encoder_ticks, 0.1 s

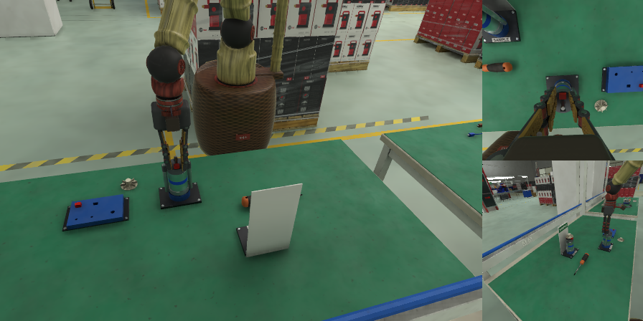R joints 29 18 29 91 0 42 -32, 531 -276 153, 0 0 -100, 5 -100 0, 27. Torso joints 245. Base. Camera 1233 -266 677, -77 20 -60, 22 98 4
2377,2247,2382,3085,2048,2523,1688,27,245,0,0,2048

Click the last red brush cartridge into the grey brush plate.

2378,2230,2370,3087,2048,2550,1687,27,245,0,0,2048
